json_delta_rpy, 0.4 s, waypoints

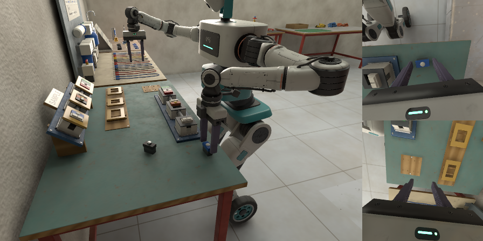R 428 -419 188, 0 0 -100, 100 -3 0, 62. L 295 358 42, 0 0 -100, -6 100 0, 68. Base. Camera 595 950 508, -27 -83 -49, -95 32 -1

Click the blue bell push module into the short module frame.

{"right": {"position": {"x": 0.0, "y": -0.1, "z": -0.1}}, "left": {"position": {"x": 0.3, "y": 0.3, "z": -1.2}, "grip": 0.22}}
